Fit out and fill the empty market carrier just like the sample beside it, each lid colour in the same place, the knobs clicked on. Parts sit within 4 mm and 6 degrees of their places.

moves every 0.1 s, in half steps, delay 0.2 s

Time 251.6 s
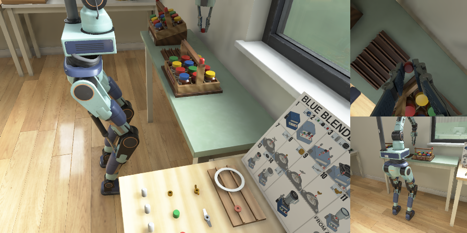C537 R536601580504599514599499485021e462484549

R431478414500456504500
R443486406498460504500
R459492413498470502500
R472498431500480502500
R484500453500488502500
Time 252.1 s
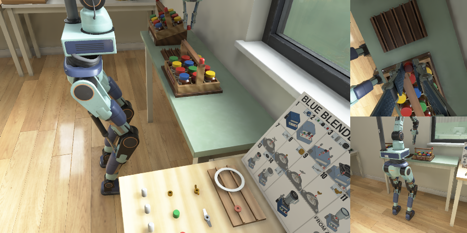C537 R518594556498599514597499523021e448475538

R493502472498494502500
R496500488498498500500
hold
R500500500
hold
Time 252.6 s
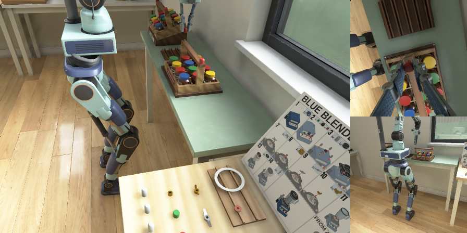C537 R516594551497599514596500527021e446475535

hold
R500514500
R500528500
R500536500
R500534500
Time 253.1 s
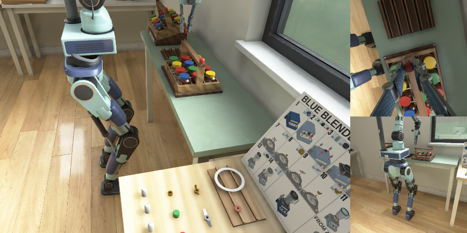C537 R516598551496599513596500527021e448475536

R500526500500500500500
R500520500
R500516500
R500512500
R500508500
